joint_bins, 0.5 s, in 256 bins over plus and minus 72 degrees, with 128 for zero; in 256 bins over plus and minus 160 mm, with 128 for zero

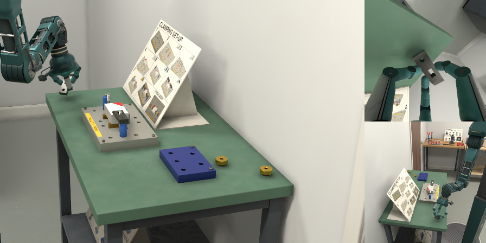R joints -95 9 104 -16 -114 -31, 65 421 57, -10 56 -82, -53 67 52, 26, tips 0 -18 148, 27 16 153, -14 8 148. Torso joints 812. Base. Camera 1054 -1467 787, -26 89 -38, 95 30 3

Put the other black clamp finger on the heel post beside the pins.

133 112 152 167 130 210 20 128 129 128 128 128 128 128 128 128 128 128 128 128
